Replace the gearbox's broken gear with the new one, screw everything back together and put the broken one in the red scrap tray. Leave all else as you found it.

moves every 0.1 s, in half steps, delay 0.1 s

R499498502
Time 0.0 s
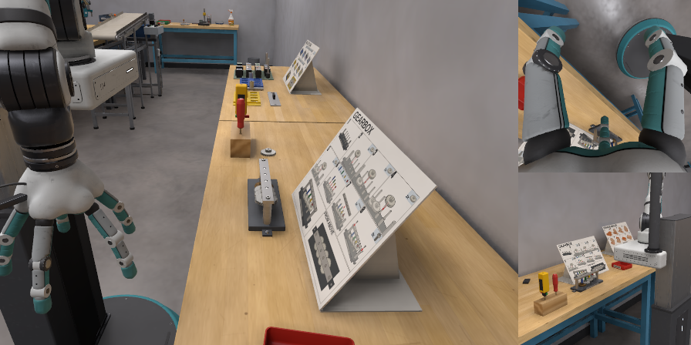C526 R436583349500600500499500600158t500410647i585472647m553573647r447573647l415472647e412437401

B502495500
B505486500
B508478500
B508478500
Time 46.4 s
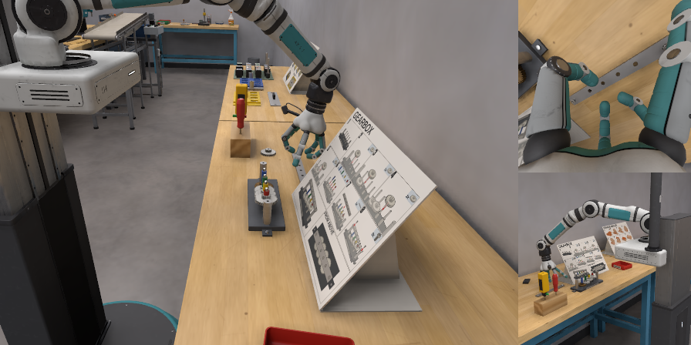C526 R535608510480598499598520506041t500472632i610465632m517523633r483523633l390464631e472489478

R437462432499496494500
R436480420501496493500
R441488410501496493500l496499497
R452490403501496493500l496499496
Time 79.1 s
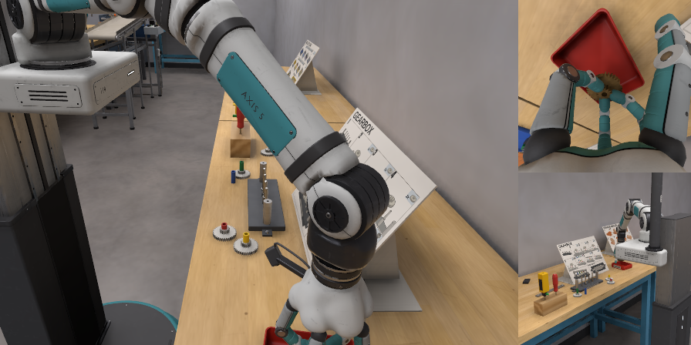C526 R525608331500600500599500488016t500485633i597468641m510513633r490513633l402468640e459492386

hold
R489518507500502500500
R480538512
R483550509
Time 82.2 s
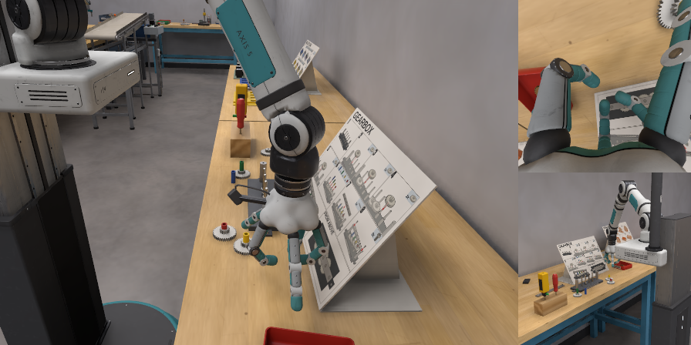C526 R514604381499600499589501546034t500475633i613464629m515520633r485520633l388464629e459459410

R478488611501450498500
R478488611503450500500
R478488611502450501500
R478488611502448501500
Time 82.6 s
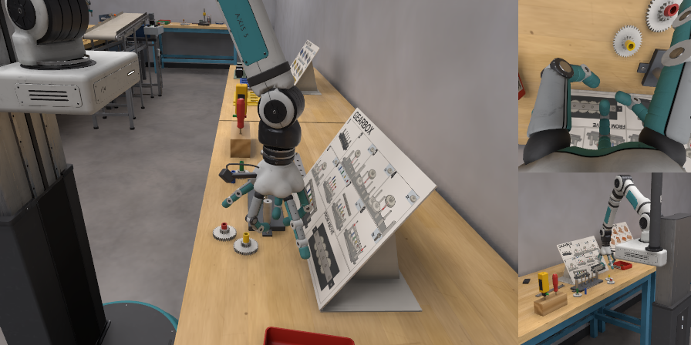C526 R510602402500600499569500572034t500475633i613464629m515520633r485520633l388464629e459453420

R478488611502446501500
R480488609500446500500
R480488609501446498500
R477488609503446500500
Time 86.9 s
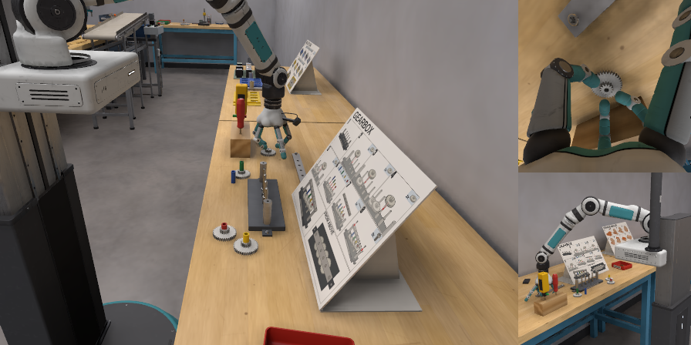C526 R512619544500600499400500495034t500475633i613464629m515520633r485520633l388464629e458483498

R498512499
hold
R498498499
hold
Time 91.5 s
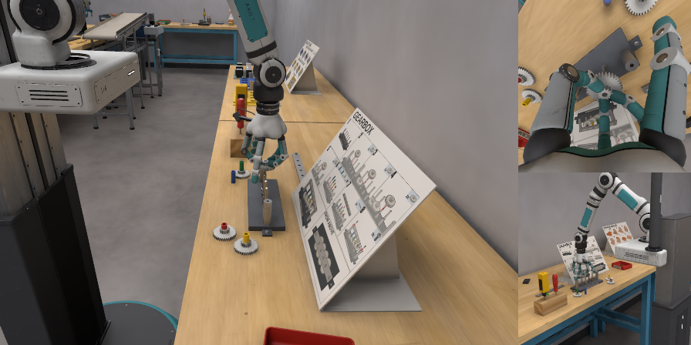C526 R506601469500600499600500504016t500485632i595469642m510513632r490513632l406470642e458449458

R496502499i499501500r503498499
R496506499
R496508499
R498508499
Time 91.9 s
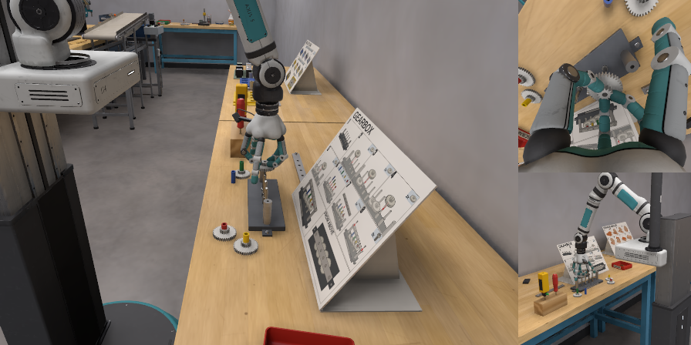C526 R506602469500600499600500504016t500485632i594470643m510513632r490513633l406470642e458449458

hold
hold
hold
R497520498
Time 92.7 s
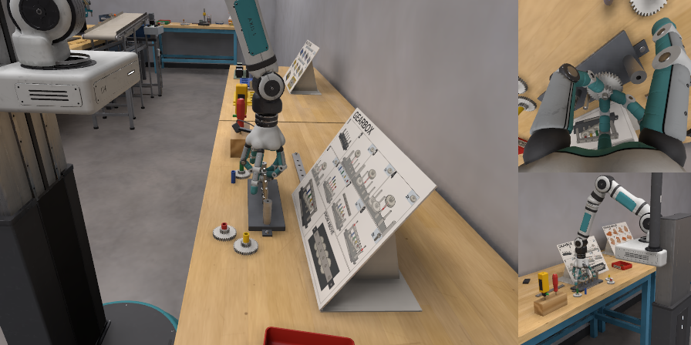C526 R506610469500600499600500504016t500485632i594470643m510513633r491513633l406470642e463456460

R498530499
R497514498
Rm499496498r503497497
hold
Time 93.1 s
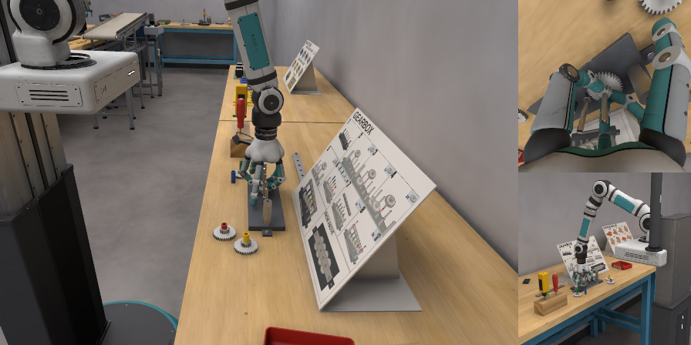C526 R506618469500600499600500504016t500485632i594470643m510513633r490513633l406470642e466461460

hold
R498498499t500502499m499498499r501498499
R498498499502498501500t500500499m499500500r500500501
R498498499502500501500t500499500m500501500r499501501
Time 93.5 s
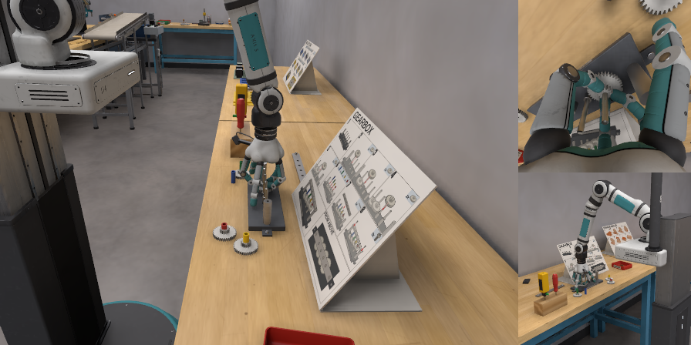C526 R506618469500600499600500504016t500485632i594470643m511513633r491513632l406470642e466461460

R498498499500502500500r499501500
Rt500499499m501501499
R498494499m501501499r499501499
R497478498t500494500i501500499m503504500r497504500l499500499
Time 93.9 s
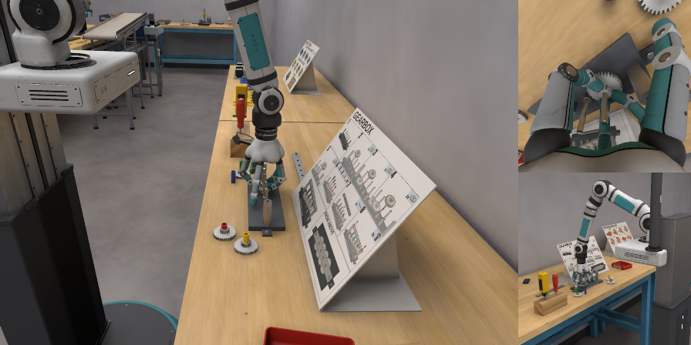C526 R506618470500600500600500504019t500483633i594470643m511514633r490515633l406470642e466461460

R497458498t500493500i510497494m503505500r496505499l490497494
R500434497i511496493r497504500l486495491
R496422499t500498500i511496493l486495491
R484436508500502500500i509497493l491497493
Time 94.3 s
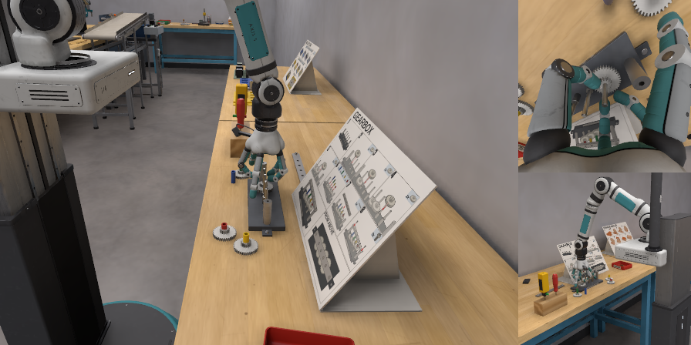C526 R506610469500600500600500504030t500477632i601468638m514518632r486519632l398467638e462455459

R468462521500506500500i508497494l495498495
R446492539502512501500i506498495l497499497
R427514549502518501500
R419530553502520501500l498499498
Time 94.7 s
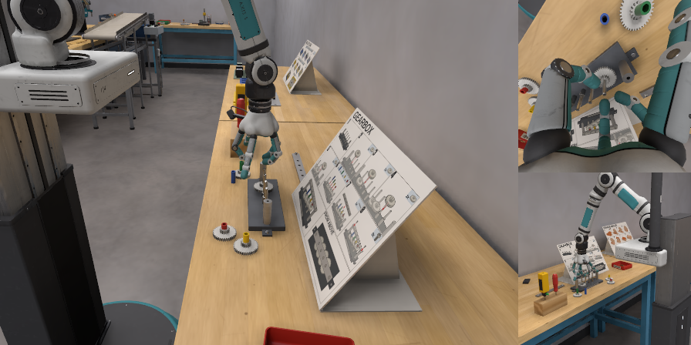C526 R499601474500600500600500499032t500476632i611464631m514519632r486519633l391464633e455447461

R424538550500520500500l496499496
R446542536500516500500
R468540521503510500500
R485524506
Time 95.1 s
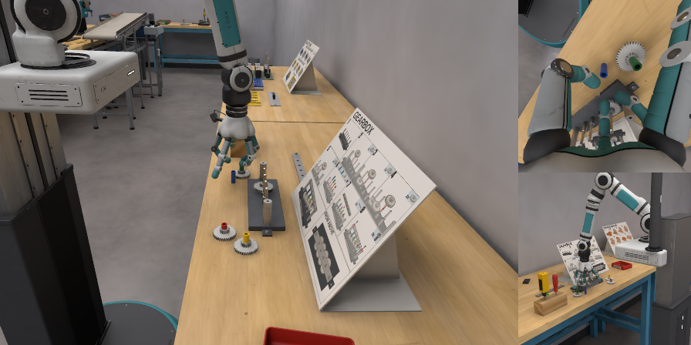C526 R484609485500600500599500485032t500476632i612464630m514519632r486519633l390464632e454450471

hold
hold
hold
R498524499
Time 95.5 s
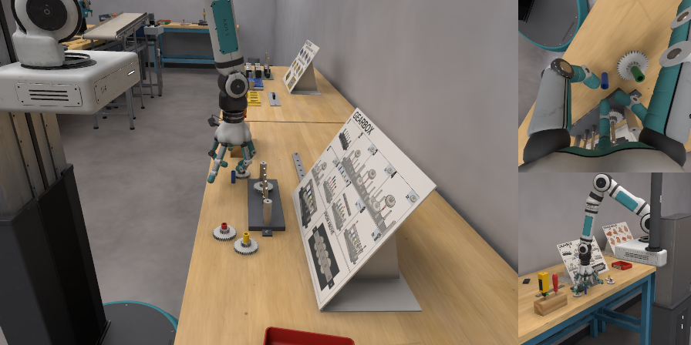C526 R483612486500600501599500484032t500476632i612464630m514519632r486519633l390464632e456452472

R498546499497500500500
R498546499
R500530500
R498514499
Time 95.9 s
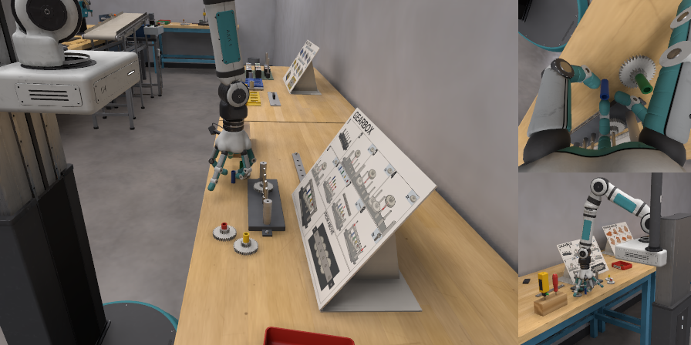C526 R483620486499600499599501484032t500476632i612464630m514519632r486519633l390464632e459458475

hold
hold
Rt500501500m499499500r501499500l497499497
Rt500505500m497496500r503496500
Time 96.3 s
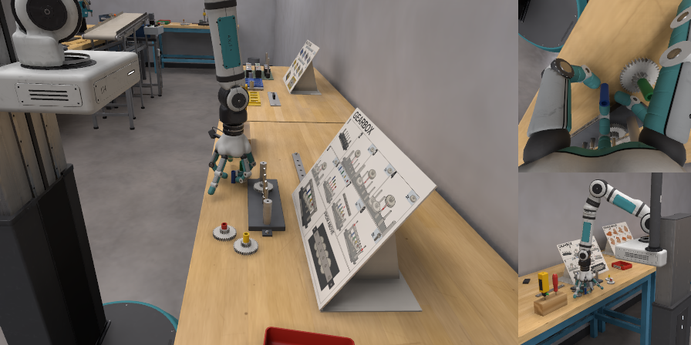C526 R483622486500600499599500484032t500476632i612464630m514519632r486519633l390464632e460460475

hold
Rt500504500m497496500r503496500
Rt500504500m497496500r503496500
Rt500504500m497496500r503496500
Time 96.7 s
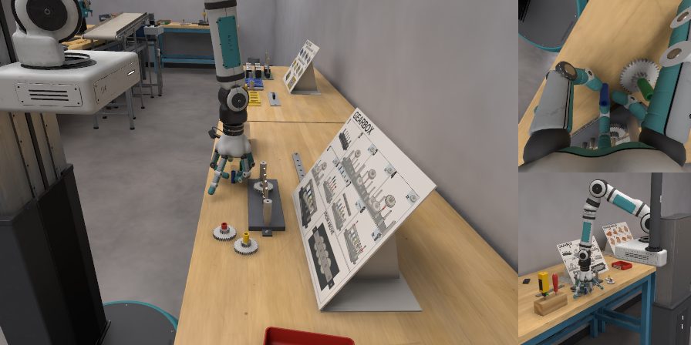C526 R483622486500600499599500484021t500481632i612464630m511515633r489515633l390464632e460460475

Rt500504500m497496500r503496500
Rt500504501m497496500r503496500
Rt500504501m497496500r503496500
Rt500501500m499500500r500499500
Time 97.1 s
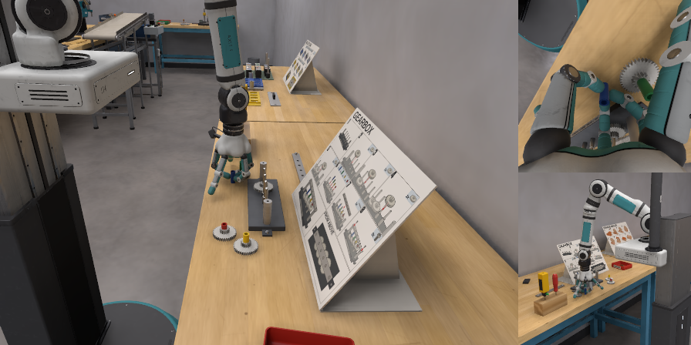C526 R483622486500600499599500484011t500486633i612464630m508511633r492511633l390464632e460460475

Rt500502498i499500501m499499498r501498498l498499498
Rt500503496i495502504m498498496r502497496l501500501
R498496499i494502505m498497497l504501503
R498484499t500504497i494502505m498497498l505502504
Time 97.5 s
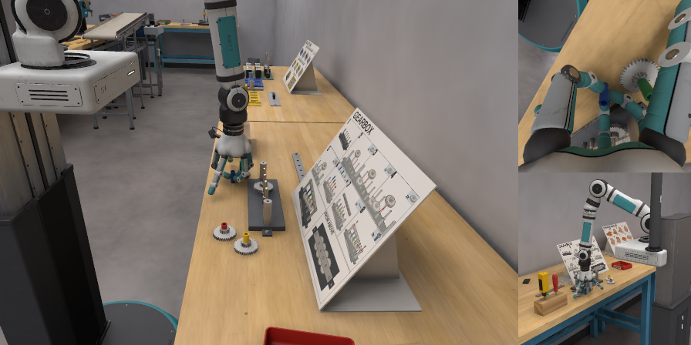C526 R483622486500600499599500484010t500487632i609465632m508510632r492510633l391464633e460460475

R500468497t500504498i494502505r502497498l505502504
R502444494501496498500i494502505l506502505
R510428490503492500500i494502504l506502504
R523422480502488501500i495501503r503497498l504501503
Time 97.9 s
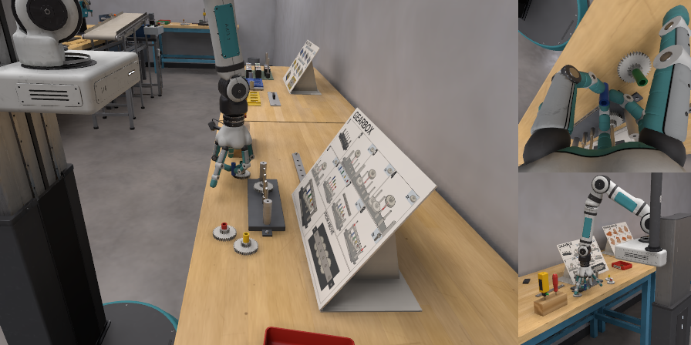C526 R483613486500600500599500486010t500487632i603467638m508510632r492510633l397467638e457454473

R539426470500486500500
R555440457500484500500i496501503l502501501
R567458448500484500500i496502503l501500500
R570476448500486500500
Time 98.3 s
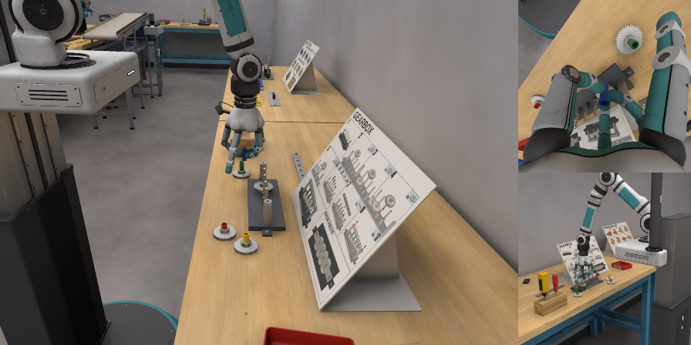C526 R493599478500600501600500497010t500487632i598468641m508510632r493510633l401468641e452444465

R560490453500488500500i500500499l502501501
R541506468500492500500i501499499l504501502
R522516482498496499500i500500499
R507512491i497501501l504501502
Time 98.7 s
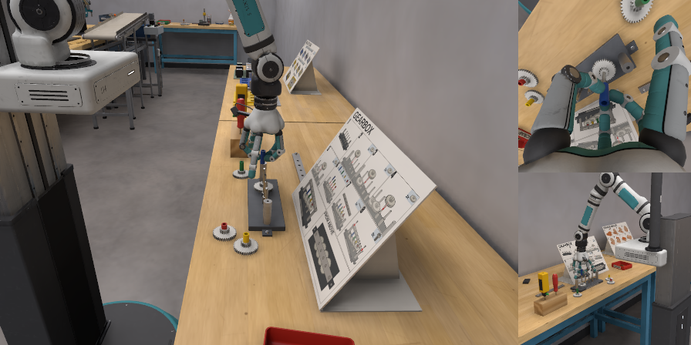C526 R505598470499600501600501504010t500487632i596469642m508510632r493510633l404469642e455446458

hold
R497500498
hold
hold
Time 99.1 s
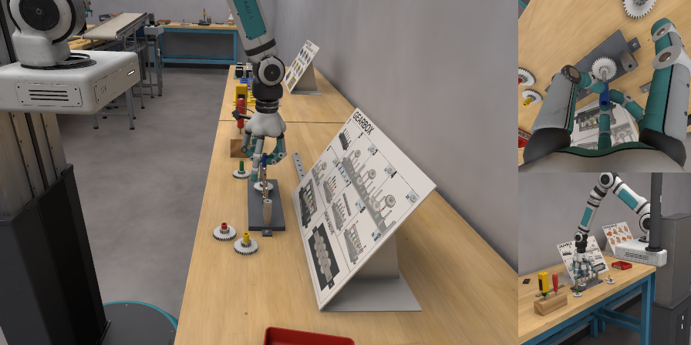C526 R506600470500600501600500504010t500487632i593470643m508510632r493510633l407469643e457448458

hold
R498502499
R500506497
R500508497
R500508497
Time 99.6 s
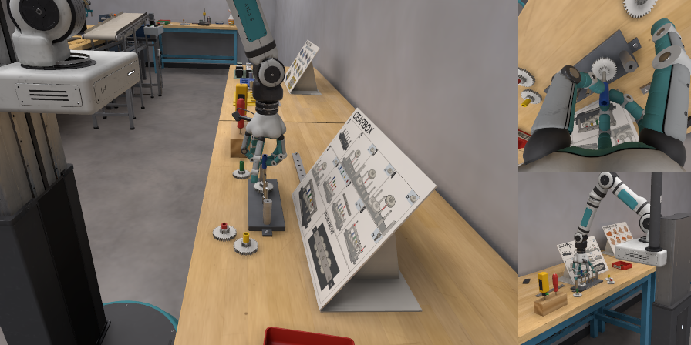C526 R506601470500600500600500504010t500487632i593470643m508510632r493510633l407469643e458449458

hold
R497500498
hold
hold
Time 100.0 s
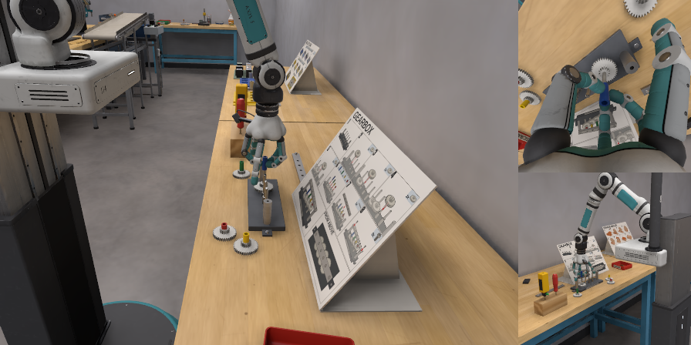C526 R506602470500600500600500504010t500487632i593470643m508510632r493510633l407469643e458449458

R498514499
R498530499
R498540499
R498538499
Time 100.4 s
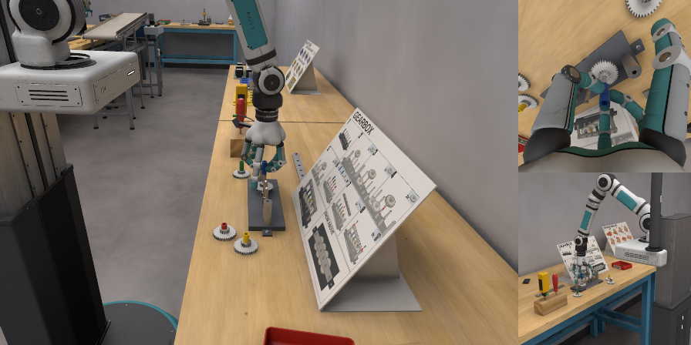C526 R506606470500600500600500504010t500487632i593470643m508510632r493510633l407469643e460452459

R497528498
R497518498
R498508499
R498502499
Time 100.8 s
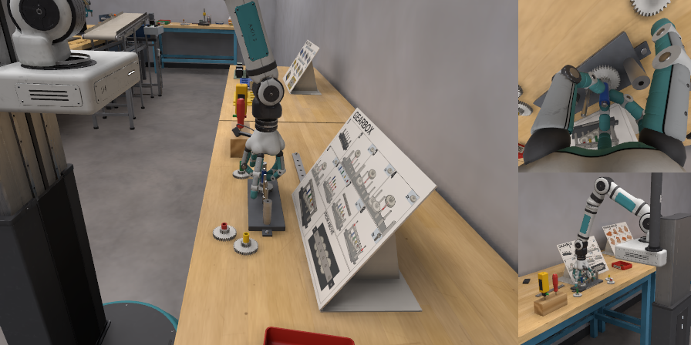C526 R506612470500600500600500504010t500487632i593470643m508510632r493510633l407469643e464457459

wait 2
Rt500502499m499498499r501498499
R498498499500498500500t500499500m500499500r500499500
R498498499500500500500m500501500r500501500
Rm501501500r500501500
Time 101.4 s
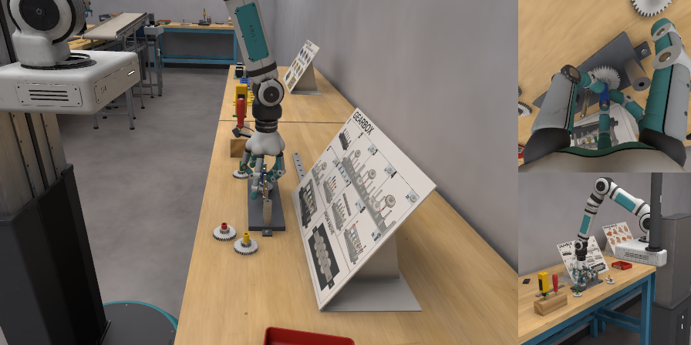C526 R506612470500600500600500505011t500486633i593470643m508510633r492511633l407469643e464457459

Rt500499499r499501499
R497496498m501501500r499501500
R497478498t500495500i501500499m503504500r497505500l499500499
R498460499t500492501i510497494m505507500r495507500l490497494
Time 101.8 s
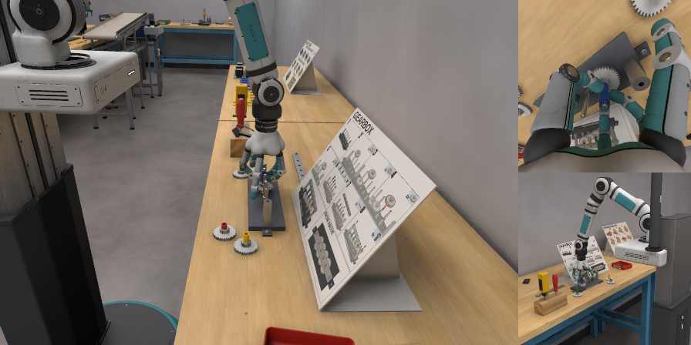C526 R506612470500600500600500504014t500485632i593470643m509512633r491512633l407469643e464457460

R497446500500498500500t500492501i512496493m505507500r495507500l487496492
R491444508t500495500i515495490l488496492
R479460532500494500500i511496492r498502500l490497492
R464482558500488500500i507497494l492498494
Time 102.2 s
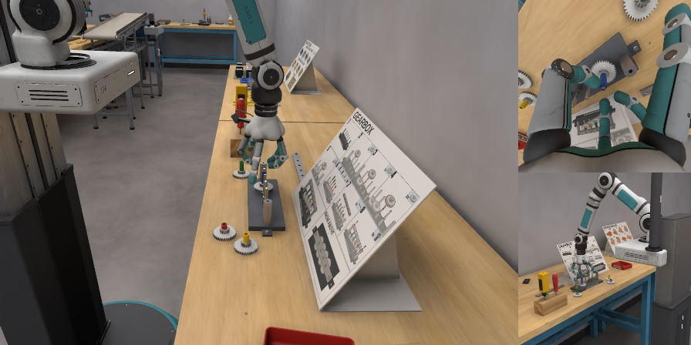C526 R505601471500600500600500506031t500476633i607465634m514519633r486519633l394466635e458450459

R453500575500484500500i504499497
R448512581502484501500l497499497
R448522581502484501500i502499498
R453530575500484500500
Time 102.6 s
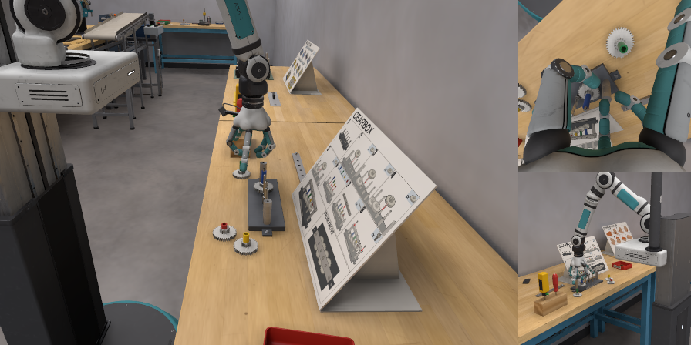C526 R495602488500600500599500517032t500476632i612464630m514519633r486519633l388464630e454448468

R465536554500486500500i501500499
R479534529502492501500
R491520511
R496506502
